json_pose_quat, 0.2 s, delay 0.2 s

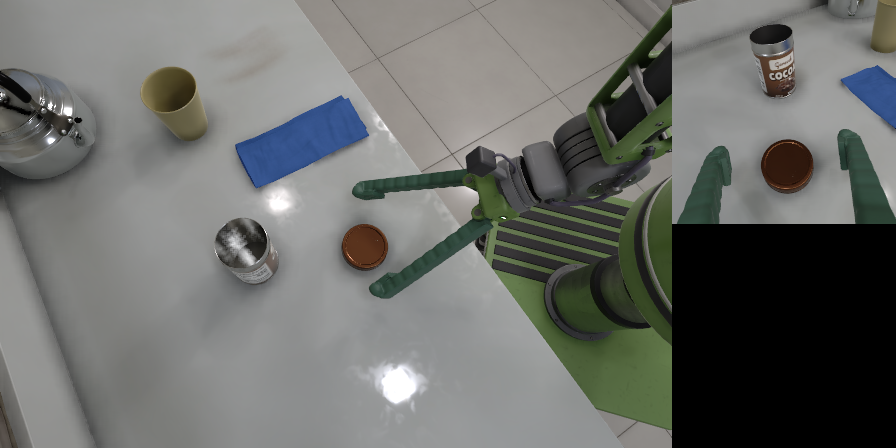R 162 -578 56, 30 -67 -68, -91 -41 0, 140. Camera 353 -592 664, -31 -8 -95, -27 96 1
{"arm": {"position": [0.162, -0.578, 0.056], "rotation": [0.216, 0.770, -0.499, 0.333], "gripper": 0.140}}

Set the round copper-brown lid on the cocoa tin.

{"arm": {"position": [0.163, -0.584, 0.043], "gripper": 0.100}}
